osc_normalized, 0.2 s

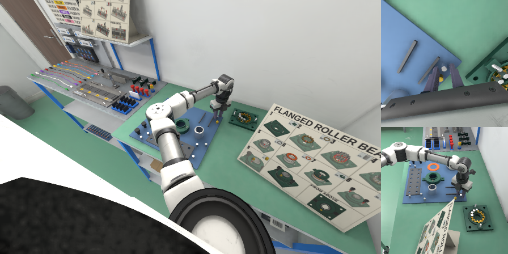R 812 124 884, 0 0 -100, 76 -65 0, 26. Base. Head 26 50. Camera 239 34 1439, 58 28 -77, 44 -90 0

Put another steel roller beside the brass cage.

[0.000, 0.000, 0.000, 0.000, 0.000, 0.000, 0.86, 0.000, 0.000, 0.000, 0.000, 0.000]
